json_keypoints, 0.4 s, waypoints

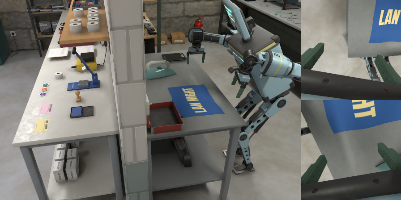R 442 -148 202, 0 1 -100, 100 0 0, 110. L 403 454 293, 15 -16 -98, -19 -97 13, 110. Base. Camera 1096 1687 1074, -13 -83 -53, -99 17 -2
{"right": {"points": [442.7, -149.0, 322.4, 377.3, -147.4, 202.6, 507.3, -147.9, 202.2]}, "left": {"points": [385.1, 473.7, 410.1, 390.4, 391.2, 301.5, 415.1, 517.6, 284.5]}, "base": [0.0, 0.0, 0.000]}

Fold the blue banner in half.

{"right": {"points": [442.9, -149.1, 322.3, 377.5, -147.6, 202.5, 507.5, -148.1, 202.1]}, "left": {"points": [371.6, 494.9, 393.8, 370.5, 402.8, 293.1, 421.5, 520.0, 269.3]}}
